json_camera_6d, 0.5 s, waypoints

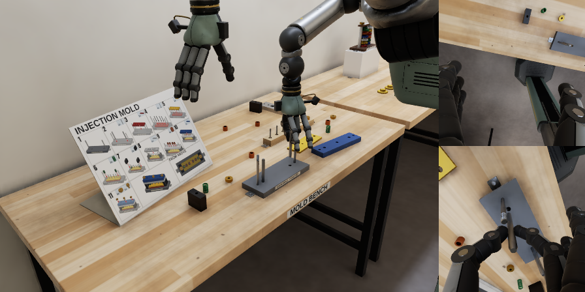R 235 -26 1225, 6 93 36, 33 32 -89, 5, tips 0 -13 145, 23 79 145, 0 9 147, -23 78 145. L -23 -137 817, 4 89 45, 62 -37 69, 126, tips 0 76 145, 23 -74 147, 0 -74 147, -23 -74 147. Base. Camera 655, -4 -89 -45
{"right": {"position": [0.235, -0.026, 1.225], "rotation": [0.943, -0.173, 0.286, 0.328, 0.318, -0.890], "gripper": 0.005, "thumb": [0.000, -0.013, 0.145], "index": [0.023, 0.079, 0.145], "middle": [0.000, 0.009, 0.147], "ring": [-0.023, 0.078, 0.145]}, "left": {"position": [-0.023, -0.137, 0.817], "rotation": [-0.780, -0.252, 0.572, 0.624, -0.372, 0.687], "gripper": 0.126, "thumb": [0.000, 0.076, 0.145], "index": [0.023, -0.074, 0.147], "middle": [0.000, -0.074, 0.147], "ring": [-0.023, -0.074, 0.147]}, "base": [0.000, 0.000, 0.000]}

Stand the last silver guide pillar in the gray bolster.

{"right": {"position": [0.236, -0.007, 1.233], "rotation": [0.943, -0.171, 0.287, 0.328, 0.317, -0.890], "gripper": 0.000, "thumb": [0.000, -0.006, 0.142], "index": [0.023, 0.079, 0.145], "middle": [0.000, -0.003, 0.141], "ring": [-0.023, 0.078, 0.145]}, "left": {"position": [-0.023, -0.137, 0.818], "rotation": [-0.780, -0.252, 0.572, 0.624, -0.372, 0.687], "gripper": 0.126, "thumb": [0.000, 0.076, 0.145], "index": [0.023, -0.074, 0.147], "middle": [0.000, -0.074, 0.147], "ring": [-0.023, -0.074, 0.147]}, "base": [0.000, 0.000, 0.000]}
